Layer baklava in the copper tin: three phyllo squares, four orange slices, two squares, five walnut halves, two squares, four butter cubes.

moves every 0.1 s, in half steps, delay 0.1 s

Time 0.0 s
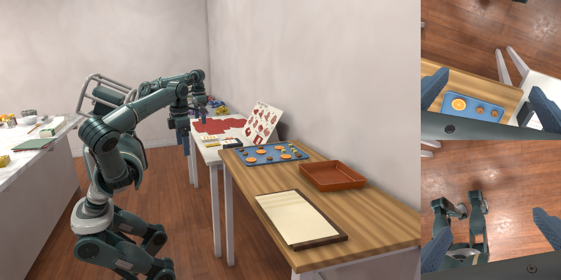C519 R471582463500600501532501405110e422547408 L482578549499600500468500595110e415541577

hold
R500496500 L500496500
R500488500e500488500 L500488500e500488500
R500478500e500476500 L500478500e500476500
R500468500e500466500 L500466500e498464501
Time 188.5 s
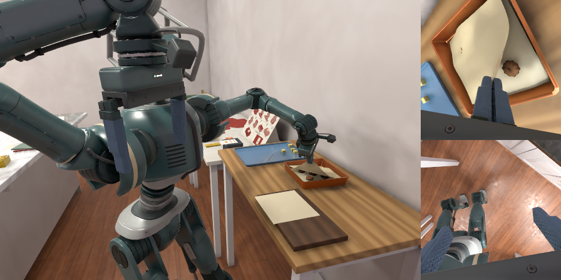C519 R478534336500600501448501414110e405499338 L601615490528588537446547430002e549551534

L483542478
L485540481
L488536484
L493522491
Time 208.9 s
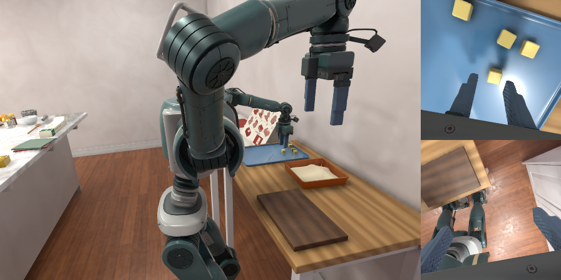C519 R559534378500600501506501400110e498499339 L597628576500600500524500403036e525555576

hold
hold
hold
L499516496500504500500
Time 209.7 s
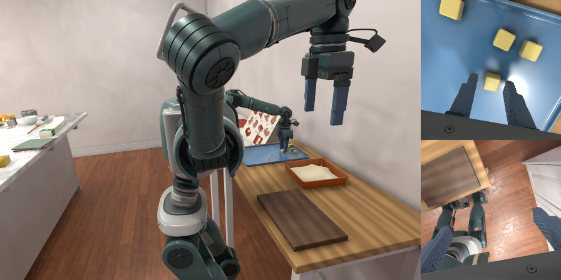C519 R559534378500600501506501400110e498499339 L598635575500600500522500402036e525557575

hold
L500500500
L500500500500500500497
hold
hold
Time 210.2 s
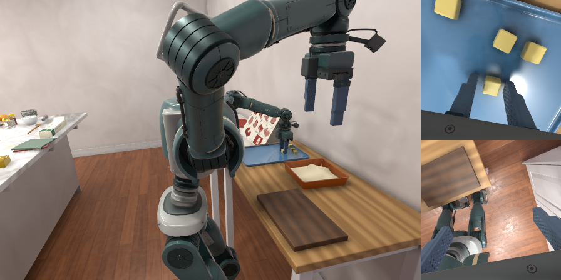C519 R559534378500600501506501400110e498499339 L598636575500600500522500402034e526558575

L500500500500500500497
hold
L500500500500500500497
hold
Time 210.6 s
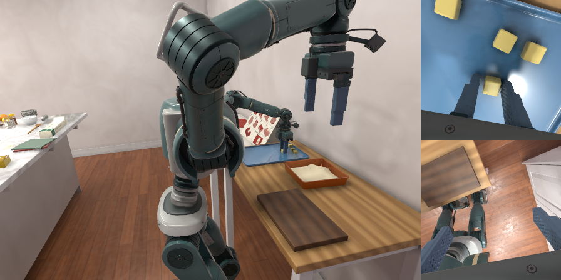C519 R559534378500600501506501400110e498499339 L598636575500600500522500402030e526558575

L500500500500500500497
hold
L500500500500500500497
hold
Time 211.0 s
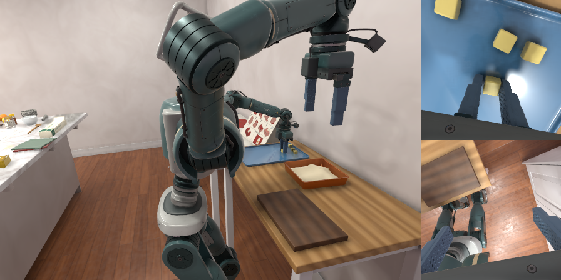C519 R559534378500600501506501400110e498499339 L598636575500600500522500402024e526558575

L500500500500500500497
hold
hold
hold
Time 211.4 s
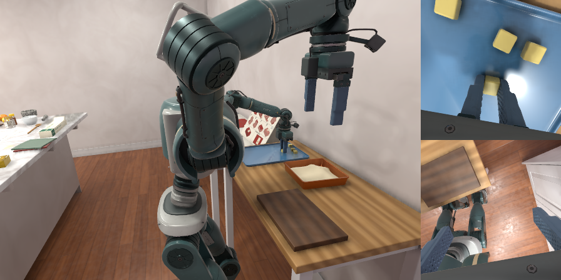C519 R559534378500600501506501400110e498499339 L598636575500600500522500402019e526558575

hold
L500470500e495484504
L502440499e492476503
L503424490e491474505
L504426479e494474502
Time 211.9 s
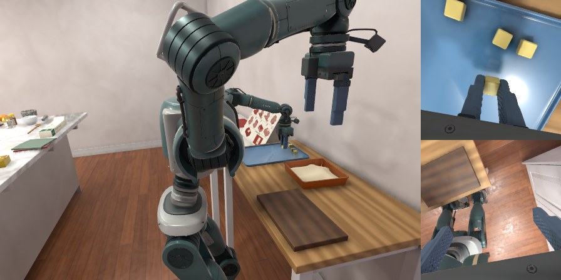C519 R559534378500600501506501400110e498499339 L598628575500600500522500402019e525555575

L513442452
L520464425
L527482408
L527492402
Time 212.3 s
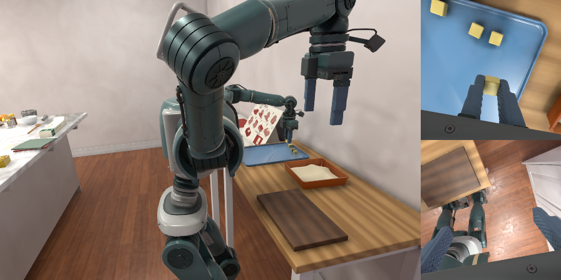C519 R559534378500600501506501400110e498499339 L601617563500600500522500402019e526551575

L526498398
L526500398
L528500399e547492463
L526500401e551492458
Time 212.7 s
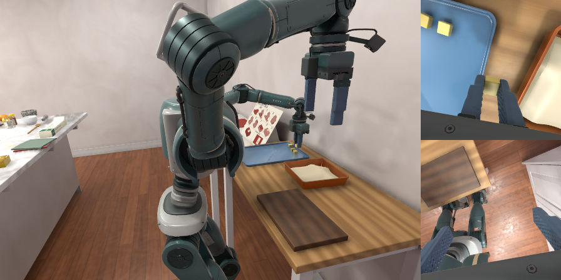C519 R559534378500600501506501400110e498499339 L606617541500600501522501402019e536550568

L526498401e550490453
L528498399
L528498399
L526498403
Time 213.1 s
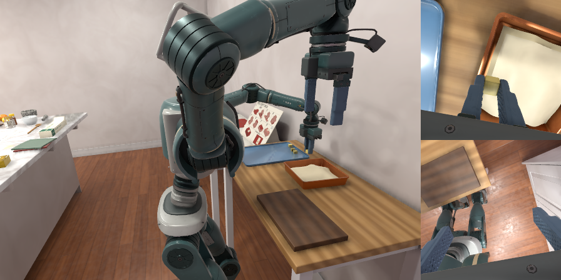C519 R559534378500600501506501400110e498499339 L612616520500600501522501402019e547548558

L521498417499500498500
L518500435
L510500464
L503500488
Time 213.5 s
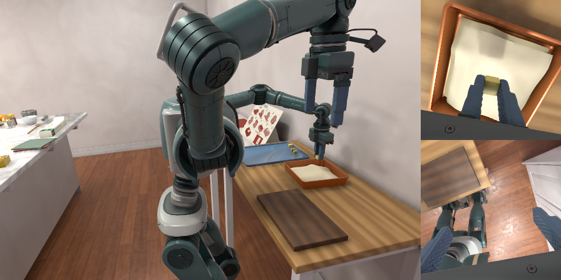C519 R559534378500600501506501400110e498499339 L616616503500600500522500402019e555548547

hold
hold
L500520497
L502540493
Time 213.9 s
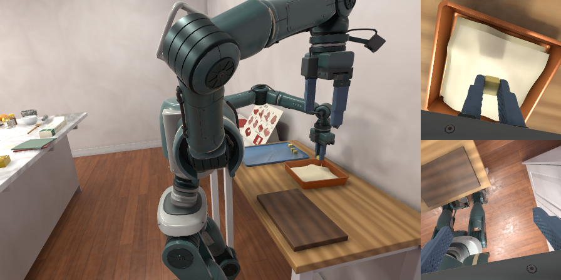C519 R559534378500600501506501400110e498499339 L617616503500600500522500402019e556549546

L502550493
L502548496
L499540498
L498532501
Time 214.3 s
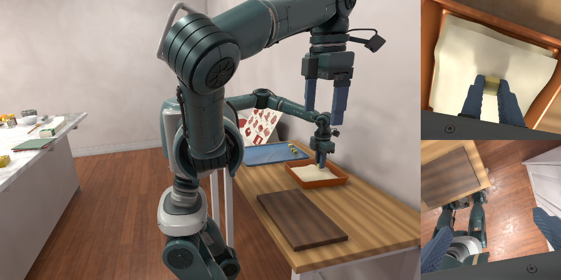C519 R559534378500600501506501400110e498499339 L617627502500600500522500402019e557553544

L501518502
hold
L500500500
hold
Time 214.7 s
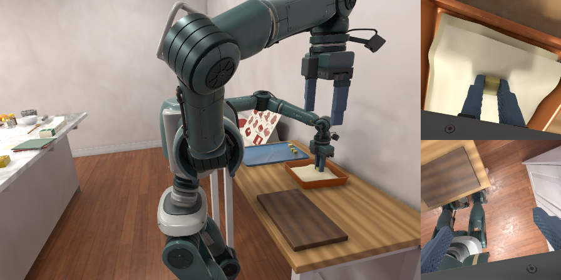C519 R559534378500600501506501400110e498499339 L617630502500600500522500402019e558555544

hold
hold
L500500500500500500508
hold
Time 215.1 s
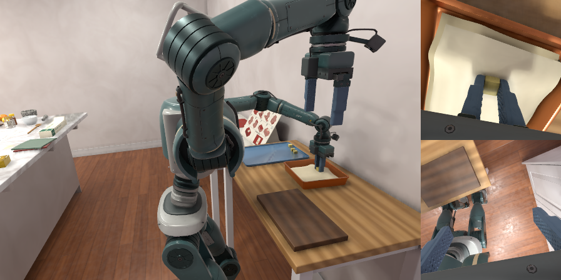C519 R559534378500600501506501400110e498499339 L617630502500600500522500402019e558555544

hold
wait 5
L499500498
hold
hold
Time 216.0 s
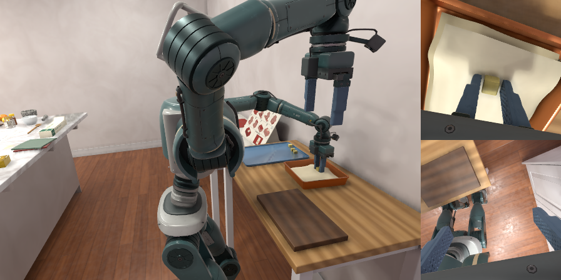C519 R559534378500600501506501400110e498499339 L617630502500600500522500402027e558555544

hold
L500470500
L500440503500498500509
L499434518500488500500
L497450535500476500500
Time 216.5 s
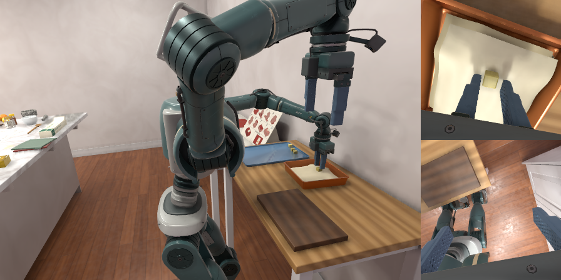C519 R559534378500600501506501400110e498499339 L617624502500600500522500403032e557552545

L498472550498468501500
L496494557498464501500
L496504559500460500500e481496528
L496506559502460499500e481492525
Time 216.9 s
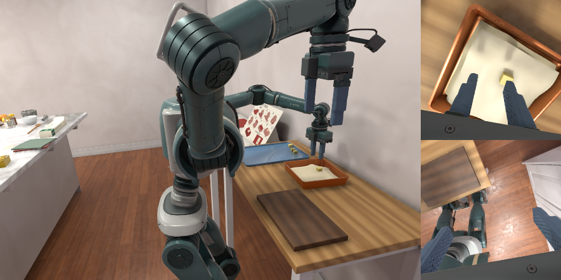C519 R559534378500600501506501400110e498499339 L616617511500600499543500410036e553549551

L496504559500462500500
L494506561500462500500
L496504562500460500500
L497506561500460500500
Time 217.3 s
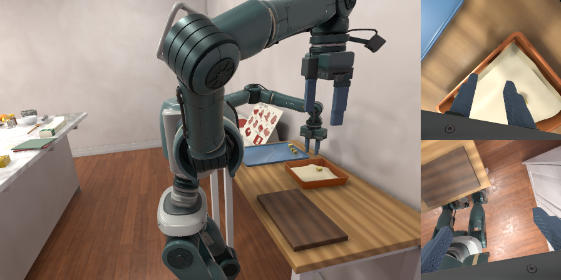C519 R559534378500600501506501400110e498499339 L615618524500600500567500426036e549549556

L496506559500462500500
L496506559500462500500
L496504559500462500500
L496506559500462500500
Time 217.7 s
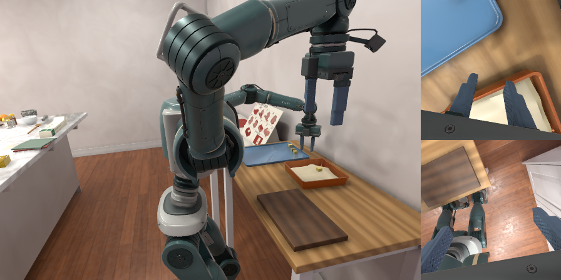C519 R559534378500600501506501400110e498499339 L614619537500600500586499449036e544550561

L496506559501462502500
L496506559501462502500
L496504559500462500500
L494506561502460499500
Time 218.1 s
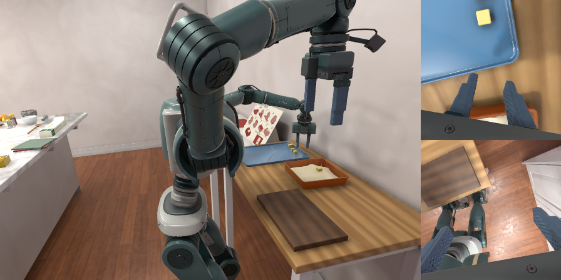C519 R559534378500600501506501400110e498499339 L614620550500600500597500475036e541551564

L496510562502460499500
L497518564500464500500
L498530555500474500500
L496538544500482500500
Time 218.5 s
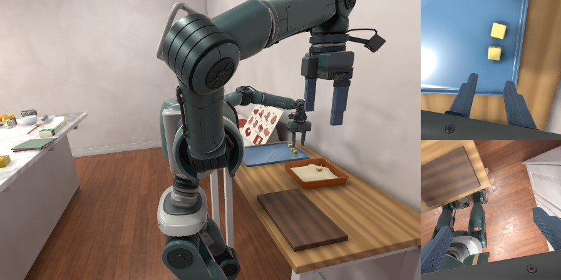C519 R559534378500600501506501400110e498499339 L613623563500600500600500504036e539553566

L499528524
hold
hold
hold
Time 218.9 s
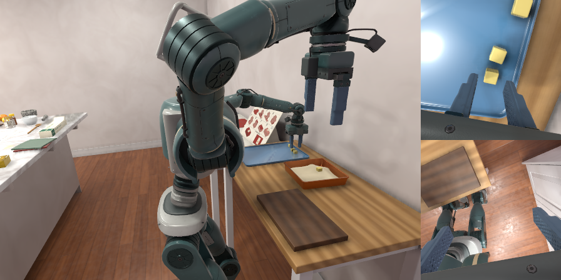C519 R559534378500600501506501400110e498499339 L612628569500600499599500512036e539556566

hold
L500516500
L499532498
L499538498
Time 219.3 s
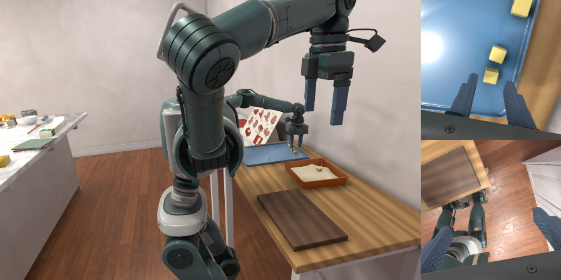C519 R559534378500600501506501400110e498499339 L612629569500600500599500512036e539556566

L500532500
L500520500
hold
hold
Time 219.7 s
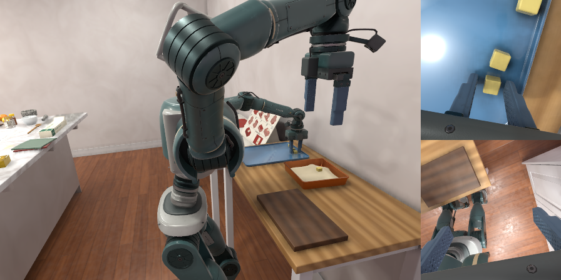C519 R559534378500600501506501400110e498499339 L612636569500600500599500512036e540559565

L500500500500500500497
L501500502500500500496
hold
L500500500500500500497
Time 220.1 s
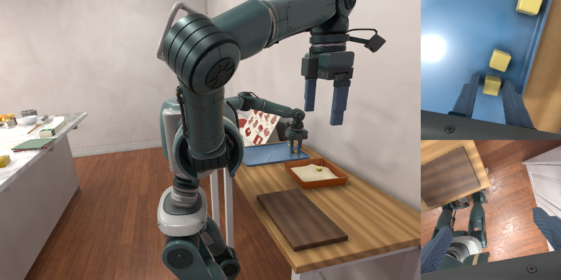C519 R559534378500600501506501400110e498499339 L612636569500600500599500512032e540559565

hold
L500500500500500500497
hold
L500500500500500500497
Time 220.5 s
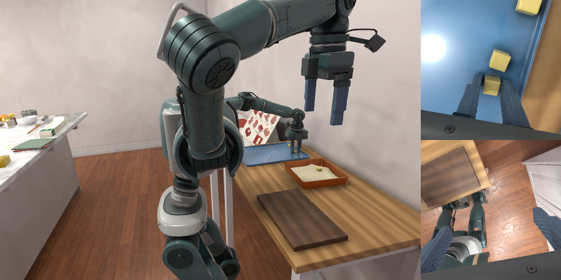C519 R559534378500600501506501400110e498499339 L612636569500600500599500512026e541559565

hold
L500500500500500500497
hold
L500500500500500500497
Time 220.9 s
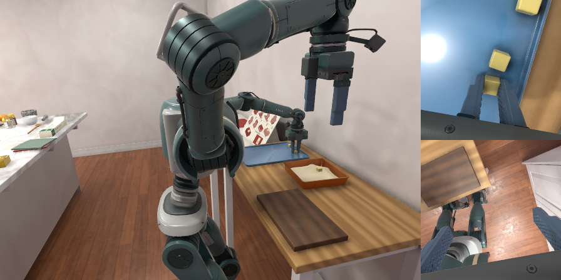C519 R559534378500600501506501400110e498499339 L612636569500600500599500512020e541559565

hold
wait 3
L500472500
L499442498e490468510
L499424493e489460509
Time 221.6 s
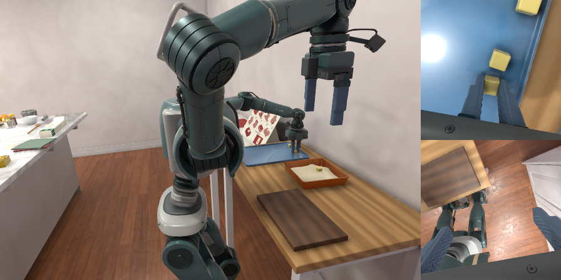C519 R559534378500600501506501400110e498499339 L612634569500600500599500512019e540558565

L500426480e489462506
L498444453500498500500
L497462426
L495480407500496500500
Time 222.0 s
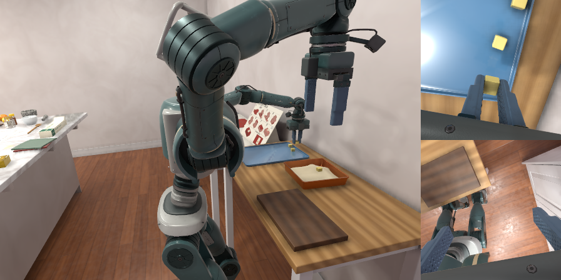C519 R559534378500600501506501400110e498499339 L612619564500600500599500512019e538551567

L495492400500496500500
L495500400500496500500
L496500398498496501500
L495498397498496501500
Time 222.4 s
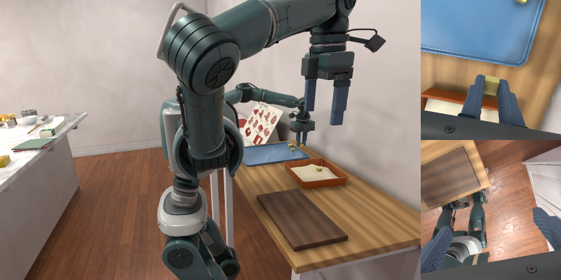C519 R559534378500600501506501400110e498499339 L611617543500600501599500515019e540548565

L495498397498496501500e528488471
L495498400499496498500e530484466
L494498403499496498500e531492465
L494498415500496500500e528498468
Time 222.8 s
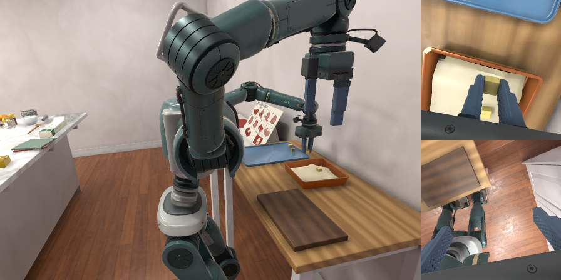C519 R559534378500600501506501400110e498499339 L610616522500600500598500518019e546546559

L496498434e523498471
L497502464e514496482
hold
L500500500
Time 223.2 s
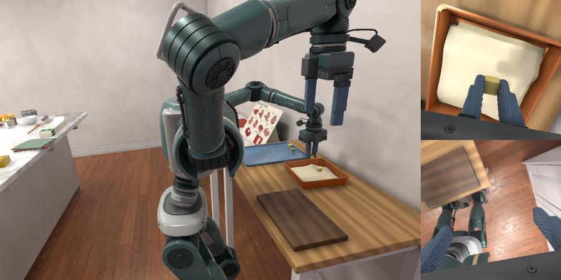C519 R559534378500600501506501400110e498499339 L609616507500600501598500520019e551545553

hold
L501502502
L501520502
L500540500
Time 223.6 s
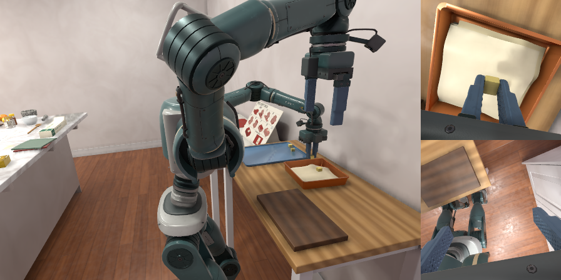C519 R559534378500600501506501400110e498499339 L609617507500600500598500520019e551545553

L500550500
L500546500
L500540500
L500532500
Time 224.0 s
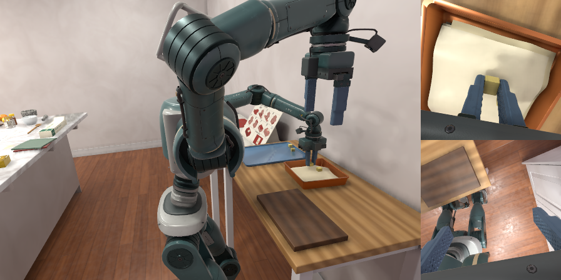C519 R559534378500600501506501400110e498499339 L609627507500600500598500520019e552549552

L500518500
L500506500
hold
hold
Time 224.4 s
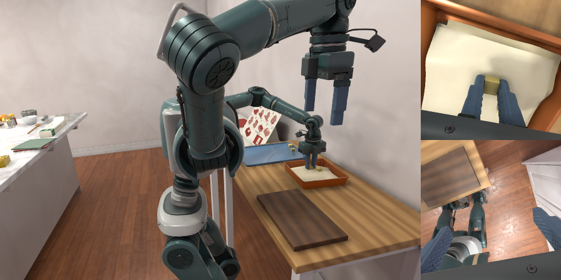C519 R559534378500600501506501400110e498499339 L609630507500600500598500520019e553551552

L500500500500500500508
hold
hold
hold
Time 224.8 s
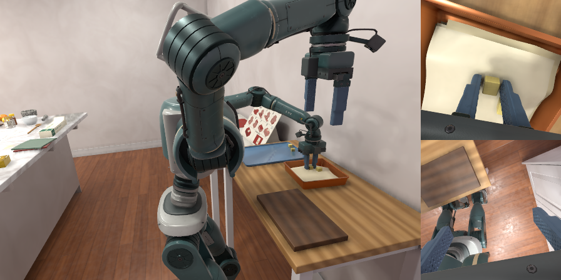C519 R559534378500600501506501400110e498499339 L609630508500600500598500520027e553551552

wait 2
L500472500
L499444506500500500509
L501434530500502500500
L503448562500504500500
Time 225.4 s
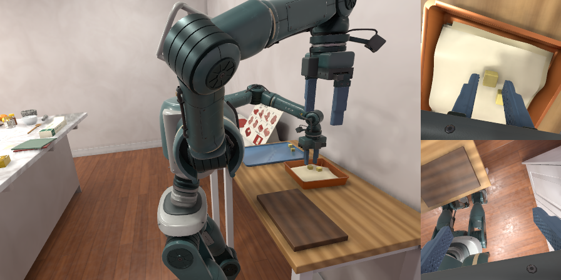C519 R559534378500600501506501400110e498499339 L609622508500600500598500519036e552549553

L504474589500506500500
L503498604498508501500
L506508610500510500500
L504510612500510500500
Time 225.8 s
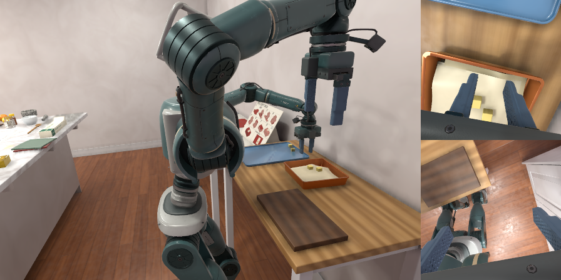C519 R559534378500600501506501400110e498499339 L610618528500600499599500514036e545547560

L503510610501510502500e473504524
L503510610501510502500
L506508610502508499500
L503510610502508499500
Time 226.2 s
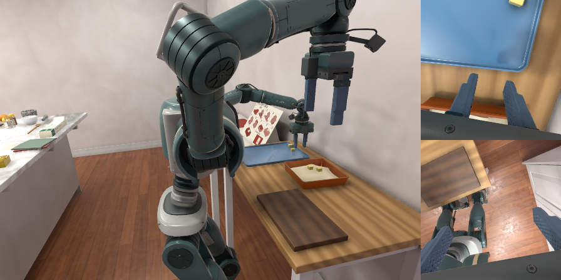C519 R559534378500600501506501400110e498499339 L611620552500600499600500507036e539549566

L503516604502508499500
L504522596501508502500
L503532574501506502500
L503538549
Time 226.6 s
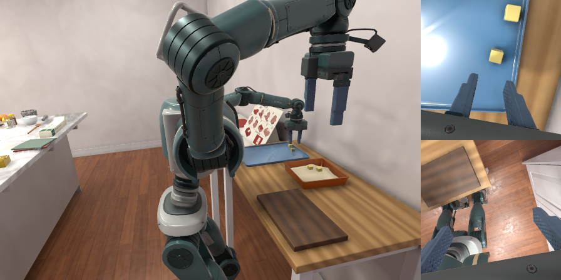C519 R559534378500600501506501400110e498499339 L611624573500600499600500502036e538553567

L501526524502502499500
L501510507
hold
hold
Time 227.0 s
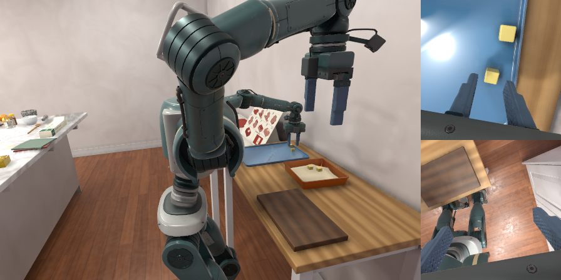C519 R559534378500600501506501400110e498499339 L611628578500600500600500500036e539556566

L500514500
L500530500
L502538499
L502534499
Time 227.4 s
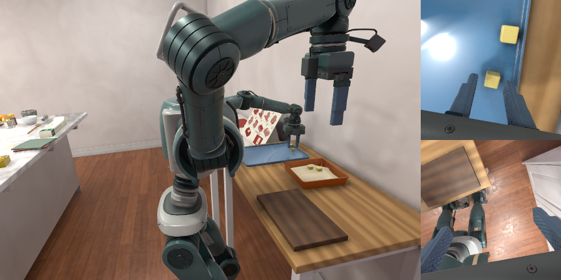C519 R559534378500600501506501400110e498499339 L611633578500600500600500500036e540558566

L500520500
hold
L500500500
L500500500500500500497
L500500500500500500496
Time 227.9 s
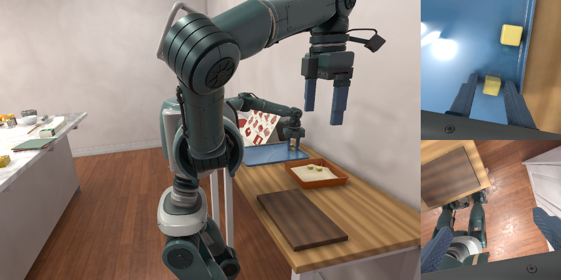C519 R559534378500600501506501400110e498499339 L612636578500600500600500500036e540560565

L500500500500500500497
hold
L500500500500500500497
hold
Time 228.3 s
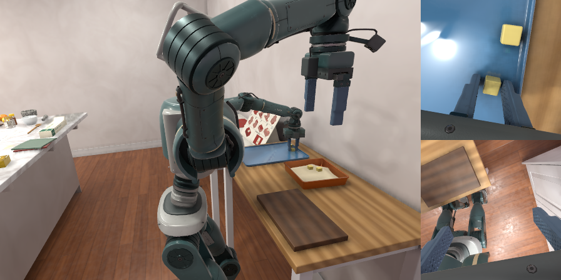C519 R559534378500600501506501400110e498499339 L612636578500600500600500500030e540560565

L500500500500500500497
hold
L500500500500500500497
hold
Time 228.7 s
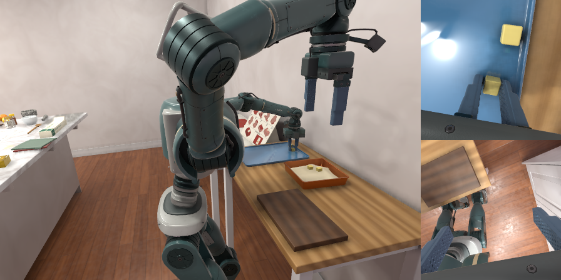C519 R559534378500600501506501400110e498499339 L612636578500600500600500500024e540560565

L500500500500500500497
hold
hold
hold
L500468500
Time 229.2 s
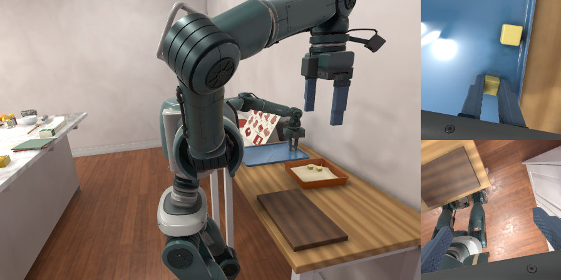C519 R559534378500600501506501400110e498499339 L612636578500600500600500500019e540560565

L499436498
L500418487
L501422469
L500444436
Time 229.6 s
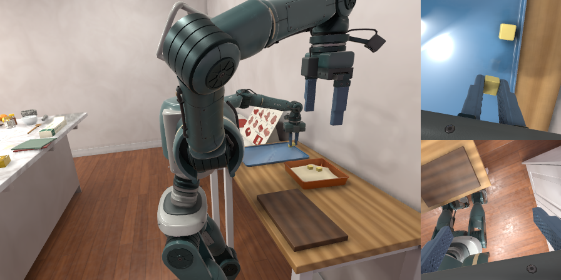C519 R559534378500600501506501400110e498499339 L611625577500600500600500500019e538555567

L500470403e499470498
L499490389
L499496386
L499500386
